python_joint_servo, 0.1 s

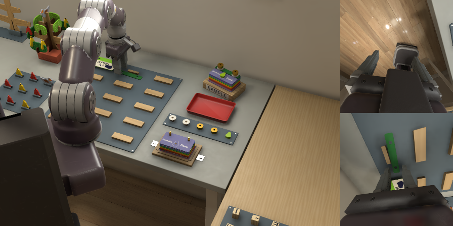R joints 27 61 18 53 1 47 -70, 531 -431 23, 1 0 -100, -67 75 0, 32. L joints 7 34 14 103 0 29 -7, 451 236 100, 0 0 -100, 0 -100 0, 94. Torso joints 731. Base. Camera -987 -96 1235, 69 -24 -69, -35 -94 -3
right.servo_j([0.478, 1.065, 0.309, 0.929, 0.009, 0.828, -1.215])
right.gripper.move(0.032)
left.servo_j([0.122, 0.588, 0.239, 1.799, -0.001, 0.514, -0.121])
left.gripper.move(0.094)
torso.move(0.731)
base.move(0.000, 0.000, 0.000)

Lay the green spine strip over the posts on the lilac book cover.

right.servo_j([0.478, 1.092, 0.309, 0.913, 0.009, 0.816, -1.215])
